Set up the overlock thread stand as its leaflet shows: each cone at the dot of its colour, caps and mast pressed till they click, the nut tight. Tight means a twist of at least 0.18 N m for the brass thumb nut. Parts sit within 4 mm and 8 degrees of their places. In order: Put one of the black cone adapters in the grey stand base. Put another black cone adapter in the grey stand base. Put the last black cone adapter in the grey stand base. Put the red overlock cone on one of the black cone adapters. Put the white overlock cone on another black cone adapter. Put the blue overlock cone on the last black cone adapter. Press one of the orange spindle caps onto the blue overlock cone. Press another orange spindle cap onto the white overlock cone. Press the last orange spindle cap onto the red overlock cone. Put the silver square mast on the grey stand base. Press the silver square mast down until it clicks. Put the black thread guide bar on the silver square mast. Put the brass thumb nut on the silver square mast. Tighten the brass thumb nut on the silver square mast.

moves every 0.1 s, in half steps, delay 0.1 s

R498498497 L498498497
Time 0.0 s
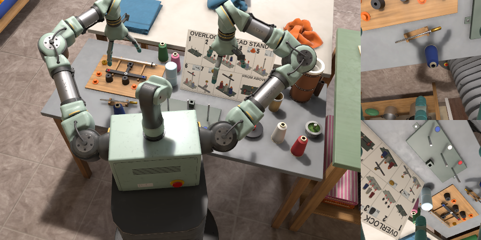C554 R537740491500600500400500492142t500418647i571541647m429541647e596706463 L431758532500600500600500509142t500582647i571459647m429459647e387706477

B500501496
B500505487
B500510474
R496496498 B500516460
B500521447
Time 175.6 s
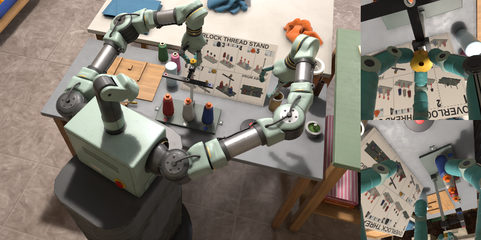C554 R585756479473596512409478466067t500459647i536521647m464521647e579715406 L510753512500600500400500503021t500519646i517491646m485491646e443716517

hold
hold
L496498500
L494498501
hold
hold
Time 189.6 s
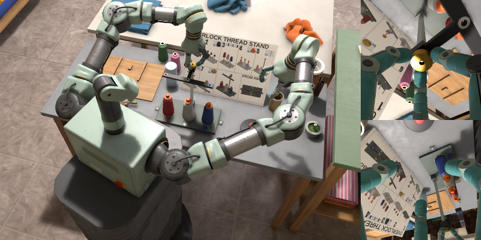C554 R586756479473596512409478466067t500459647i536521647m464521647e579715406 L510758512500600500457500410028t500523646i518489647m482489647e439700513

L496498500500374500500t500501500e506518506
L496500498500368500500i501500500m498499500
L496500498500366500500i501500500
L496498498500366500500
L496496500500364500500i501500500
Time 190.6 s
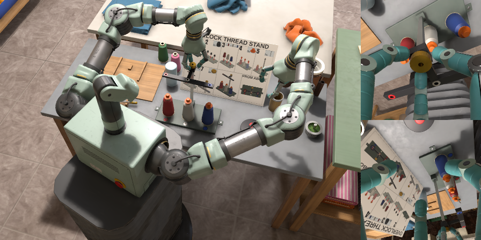C554 R586756479473596512409478466067t500459647i536521647m464521647e579715406 L509758512500600500599500488033t500525647i521488647m479488647e439704515

L496496498502366499500
L497498499500366500500
L497498499500364500500
L497498499500364500500
L496498498500366500500
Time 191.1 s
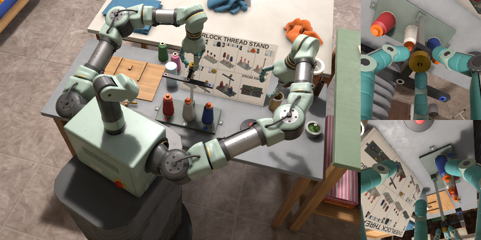C554 R586756479473596512409478466067t500459647i536521647m464521647e579715406 L510758512500600500565500576033t500525647i521488647m479488647e440708516

L496498498500366500500
L496498498500366500500e510526505
L496498500500366500500
L497498499500366500500
L497498499500366500500
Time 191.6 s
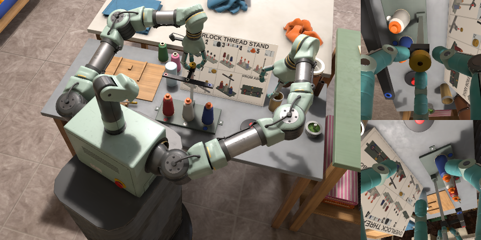C554 R586756479473596512409478466067t500459647i536521647m464521647e579715406 L509758512500600500473500596033t500525647i521488647m479488647e440712517

L497498499500366500500
L496498498500366500500
L496496498500366500500
L496498498500368500500
L497498499500386500500e513528502
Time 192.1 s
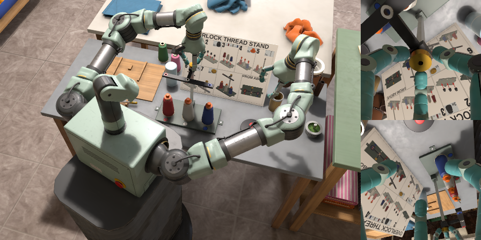C554 R586756479473596512409478466067t500459647i536521647m464521647e579715406 L509758512500600500405500531033t500525647i521488647m479488647e441716518

L497498499500412500500
L497498499500446500500
hold
hold
L496498498
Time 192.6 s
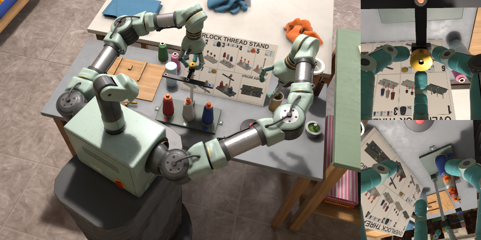C554 R586756479473596512409478466067t500459647i536521647m464521647e579715406 L510758512500600500402500480033t500525647i521488647m479488647e442720518

hold
Lt500496500i496502500m504502500
L497498499500504500500t500495500i495503500m505503500
L497498499500512500500t500495500
L496498498500526500500t500495500i495503500m505503500
L496498498500542500500t500499500i499501500m501501500
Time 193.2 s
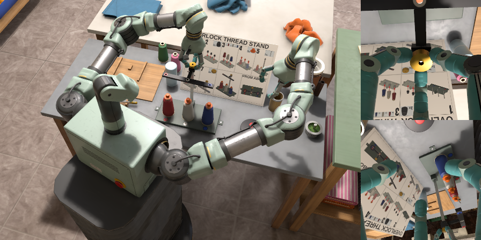C554 R586756479473596512409478466067t500459647i536521647m464521647e579715406 L510758512500600500401500484024t500521647i518490647m483490647e442720518

L495498499500574500500t500495498i494504497m506503497
L496498500500604500500t500491496i490508494m512506494
L496498500500624500500t500488495i487510492m515508492
L497498499500632500500t500489495
L497496499499634498500
